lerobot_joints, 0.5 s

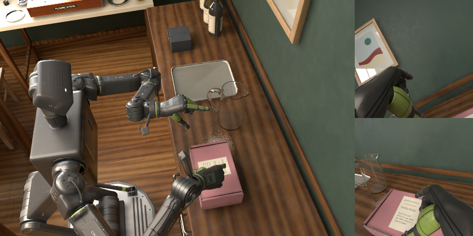R joints 65 60 -53 111 76 -55 58, 522 -165 139, 3 62 -79, 100 2 5, 65, tips 14 -8 124, 15 100 125, 7 44 74, -10 41 66, -21 39 59. L joints 75 13 -65 124 -3 -103 71, 502 -18 262, 75 -12 -65, -65 -4 -76, 70, tips 15 12 123, 15 -102 125, 6 -43 74, -10 -40 66, -21 -39 59. Torso joints 374. Base. Camera 384 -753 1243, 4 60 -80, 99 -14 -6
{"right_j1.pos": 65.2, "right_j2.pos": 60.0, "right_j3.pos": -53.4, "right_j4.pos": 111.0, "right_j5.pos": 76.3, "right_j6.pos": -55.0, "right_j7.pos": 58.4, "right_grip.pos": 68, "right_thumb_x.pos": 13.9, "right_thumb_y.pos": -7.8, "right_thumb_z.pos": 123.9, "right_index_x.pos": 14.8, "right_index_y.pos": 100.3, "right_index_z.pos": 124.8, "right_middle_x.pos": 6.6, "right_middle_y.pos": 43.9, "right_middle_z.pos": 74.5, "right_ring_x.pos": -9.7, "right_ring_y.pos": 40.7, "right_ring_z.pos": 65.9, "right_little_x.pos": -20.8, "right_little_y.pos": 39.0, "right_little_z.pos": 59.3, "left_j1.pos": 75.2, "left_j2.pos": 13.3, "left_j3.pos": -64.9, "left_j4.pos": 124.0, "left_j5.pos": -3.2, "left_j6.pos": -103.4, "left_j7.pos": 70.8, "left_grip.pos": 73, "left_thumb_x.pos": 15.1, "left_thumb_y.pos": 12.3, "left_thumb_z.pos": 122.9, "left_index_x.pos": 15.2, "left_index_y.pos": -101.7, "left_index_z.pos": 125.0, "left_middle_x.pos": 6.4, "left_middle_y.pos": -43.3, "left_middle_z.pos": 74.1, "left_ring_x.pos": -9.6, "left_ring_y.pos": -40.1, "left_ring_z.pos": 65.9, "left_little_x.pos": -21.2, "left_little_y.pos": -39.3, "left_little_z.pos": 59.1, "t1.pos": 374.4, "forward.pos": 0.0, "left.pos": 0.0, "turn_left.pos": 0.0}

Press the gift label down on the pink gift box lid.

{"right_j1.pos": 65.1, "right_j2.pos": 74.3, "right_j3.pos": -45.7, "right_j4.pos": 109.8, "right_j5.pos": 95.3, "right_j6.pos": -57.9, "right_j7.pos": 44.4, "right_grip.pos": 74, "right_thumb_x.pos": 15.0, "right_thumb_y.pos": -11.9, "right_thumb_z.pos": 123.3, "right_index_x.pos": 15.6, "right_index_y.pos": 105.3, "right_index_z.pos": 124.3, "right_middle_x.pos": 6.6, "right_middle_y.pos": 43.9, "right_middle_z.pos": 73.7, "right_ring_x.pos": -9.8, "right_ring_y.pos": 40.8, "right_ring_z.pos": 66.0, "right_little_x.pos": -21.3, "right_little_y.pos": 38.3, "right_little_z.pos": 59.7, "left_j1.pos": 75.2, "left_j2.pos": 13.4, "left_j3.pos": -64.9, "left_j4.pos": 124.0, "left_j5.pos": -3.2, "left_j6.pos": -103.3, "left_j7.pos": 70.9, "left_grip.pos": 73, "left_thumb_x.pos": 14.7, "left_thumb_y.pos": 12.3, "left_thumb_z.pos": 123.0, "left_index_x.pos": 15.2, "left_index_y.pos": -105.8, "left_index_z.pos": 123.4, "left_middle_x.pos": 6.4, "left_middle_y.pos": -43.3, "left_middle_z.pos": 73.8, "left_ring_x.pos": -9.7, "left_ring_y.pos": -40.8, "left_ring_z.pos": 65.2, "left_little_x.pos": -21.4, "left_little_y.pos": -39.8, "left_little_z.pos": 58.7, "t1.pos": 374.4, "forward.pos": 0.0, "left.pos": 0.2, "turn_left.pos": 0.0}
